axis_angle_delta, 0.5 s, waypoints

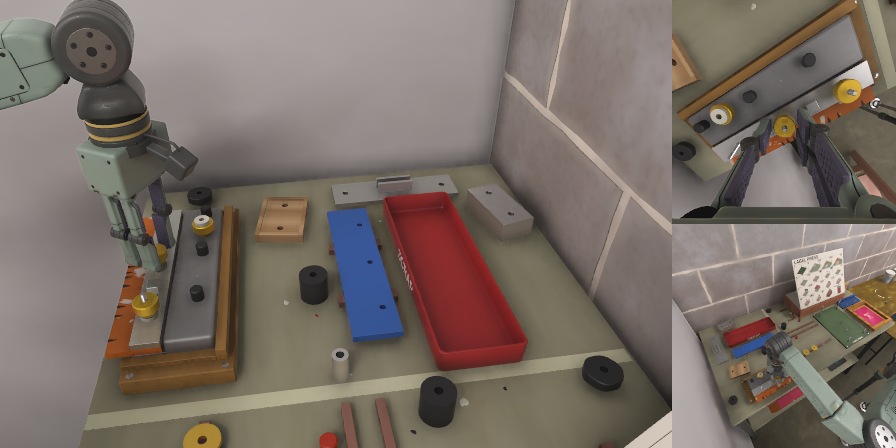R 742 8 84, 0 0 -100, -100 -8 0, 32. Base. Camera 391 -442 484, 71 39 -59, 47 -88 -3

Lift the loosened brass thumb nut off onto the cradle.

position: -0.1 -0.1 -0.1; rotation: 0.00 0.00 -1.00 64.7; gripper: 3.1
base: 0.0 0.0 0.0
